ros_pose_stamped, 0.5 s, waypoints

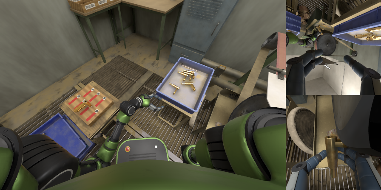R 193 -660 480, 47 -43 -77, -67 -74 0, 20, tips 0 -22 144, 12 15 146, -12 15 146. L 392 -148 694, -5 -94 -34, 100 -4 -4, 51, tips 0 35 145, 12 -34 146, -12 -34 146. Base. Head -4 58. Camera 100 -8 1284, 53 -4 -85, -7 -100 0
right_pose: {position: {x: 0.1933, y: -0.6597, z: 0.4799}, orientation: {x: 0.876, y: -0.340, z: 0.318, w: 0.123}}
right_gripper: {position: 0.0198}
right_thumb: {thumb_x: 0.0000, thumb_y: -0.0219, thumb_z: 0.1442}
right_index: {index_x: 0.0115, index_y: 0.0152, index_z: 0.1465}
right_middle: {middle_x: -0.0115, middle_y: 0.0148, middle_z: 0.1464}
left_pose: {position: {x: 0.3924, y: -0.1477, z: 0.6937}, orientation: {x: 0.584, y: 0.575, z: -0.423, w: 0.385}}
left_gripper: {position: 0.0512}
left_thumb: {thumb_x: 0.0000, thumb_y: 0.0345, thumb_z: 0.1452}
left_index: {index_x: 0.0115, index_y: -0.0338, index_z: 0.1463}
left_middle: {middle_x: -0.0115, middle_y: -0.0337, middle_z: 0.1460}
base: {forward: 0.0000, left: 0.0000, turn_left: 0.000}
head: {pan: -0.070, tilt: 1.012}

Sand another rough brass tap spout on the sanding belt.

right_pose: {position: {x: 0.1949, y: -0.6616, z: 0.4803}, orientation: {x: 0.877, y: -0.338, z: 0.319, w: 0.126}}
right_gripper: {position: 0.0052}
right_thumb: {thumb_x: 0.0000, thumb_y: 0.0060, thumb_z: 0.1325}
right_index: {index_x: 0.0115, index_y: -0.0173, index_z: 0.1268}
right_middle: {middle_x: -0.0115, middle_y: -0.0069, middle_z: 0.1363}
left_pose: {position: {x: 0.3923, y: -0.1473, z: 0.6939}, orientation: {x: 0.584, y: 0.575, z: -0.424, w: 0.386}}
left_gripper: {position: 0.0514}
left_thumb: {thumb_x: 0.0000, thumb_y: 0.0343, thumb_z: 0.1452}
left_index: {index_x: 0.0115, index_y: -0.0331, index_z: 0.1463}
left_middle: {middle_x: -0.0115, middle_y: -0.0340, middle_z: 0.1460}
head: {pan: -0.071, tilt: 1.012}
